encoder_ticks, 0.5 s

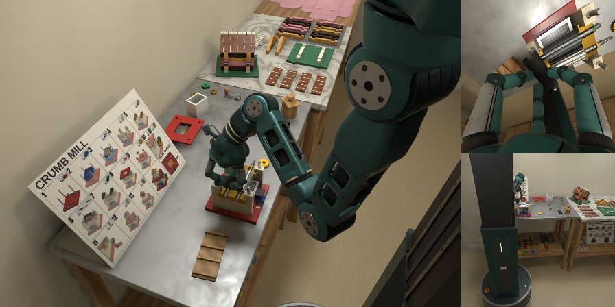R joints 36 1 122 38 -102 127, 369 -128 1014, 2 -1 -100, -85 -53 -1, 23, tips 0 -18 150, 23 13 152, -13 8 149. Torso joints 837. Base. Camera 130 437 1700, 28 -67 -69, -92 -38 0
2459,2059,3439,2478,888,3488,23,0,-18,150,23,13,152,-13,8,149,837,0,0,2048

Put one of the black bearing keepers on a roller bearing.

2459,2047,3413,2474,902,3466,9,0,-15,148,9,5,147,-6,4,146,837,0,0,2048
